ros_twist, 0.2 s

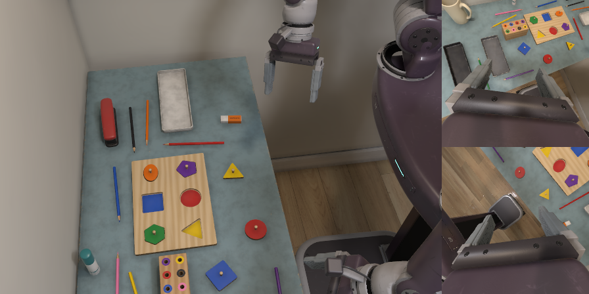R 326 -155 299, 7 42 -90, 87 -47 -15, 94. L 375 272 238, 60 -32 -73, -46 -89 0, 94. Camera 552 569 1072, -6 -60 -80, -99 10 -1

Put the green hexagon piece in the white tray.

right_twist: {linear: {x: -0.038, y: -0.086, z: 0.000}, angular: {x: 0.00, y: 0.00, z: -0.26}}
right_gripper: {position: 0.094}
left_twist: {linear: {x: 0.074, y: -0.095, z: 0.000}, angular: {x: 0.00, y: 0.00, z: -0.26}}
left_gripper: {position: 0.094}
